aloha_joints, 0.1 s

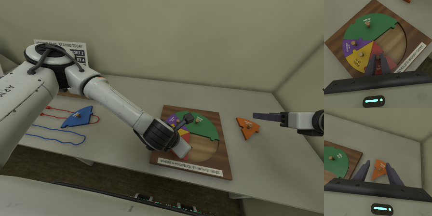R joints -38 91 31 124 -116 46 35, 503 -367 927, 67 12 -73, 18 -98 0, 60. L joints 94 17 -114 126 -133 62 84, 375 -36 825, 39 -32 -87, -63 -78 0, 17. Torso joints 322. Base. Head 10 48. Camera 148 14 1290, 66 12 -74, 18 -98 0
[1.641, 0.296, -1.995, 2.193, -2.320, 1.089, 1.474, 0.13, -0.668, 1.589, 0.549, 2.161, -2.029, 0.803, 0.610, 0.47, 0.322, 0.000, 0.000, 0.000, 0.176, 0.837]

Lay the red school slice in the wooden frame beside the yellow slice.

[1.639, 0.296, -1.997, 2.192, -2.323, 1.088, 1.474, 0.28, -0.668, 1.590, 0.549, 2.161, -2.029, 0.802, 0.610, 0.47, 0.322, 0.000, 0.000, 0.000, 0.176, 0.836]
